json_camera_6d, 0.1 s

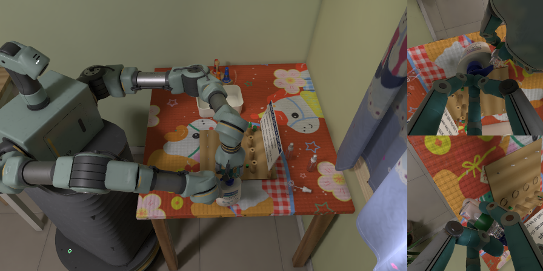R 20 186 1103, 10 21 97, 75 -66 7, 29, tips 0 29 103, 18 5 151, -19 5 151. L 86 127 1084, 3 64 77, -95 26 -17, 0, tips 0 3 144, 5 -5 145, -5 -4 145. Base. Camera 1102, -3 -64 -77
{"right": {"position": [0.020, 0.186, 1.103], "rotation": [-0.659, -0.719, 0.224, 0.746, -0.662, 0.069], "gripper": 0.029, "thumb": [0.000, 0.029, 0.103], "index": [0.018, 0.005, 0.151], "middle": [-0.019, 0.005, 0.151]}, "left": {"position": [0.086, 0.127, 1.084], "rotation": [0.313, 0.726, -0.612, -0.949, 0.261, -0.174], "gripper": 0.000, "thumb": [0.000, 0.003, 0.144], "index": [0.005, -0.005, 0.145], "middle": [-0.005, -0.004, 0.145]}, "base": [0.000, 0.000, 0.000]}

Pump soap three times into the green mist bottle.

{"right": {"position": [0.020, 0.186, 1.102], "rotation": [-0.658, -0.719, 0.223, 0.747, -0.662, 0.069], "gripper": 0.014, "thumb": [0.000, 0.028, 0.102], "index": [0.001, 0.002, 0.145], "middle": [-0.001, 0.002, 0.145]}, "left": {"position": [0.087, 0.134, 1.094], "rotation": [0.313, 0.729, -0.609, -0.949, 0.260, -0.176], "gripper": 0.060, "thumb": [0.000, -0.032, 0.112], "index": [-0.037, 0.021, 0.093], "middle": [0.035, 0.020, 0.094]}, "base": [0.000, 0.000, 0.000]}
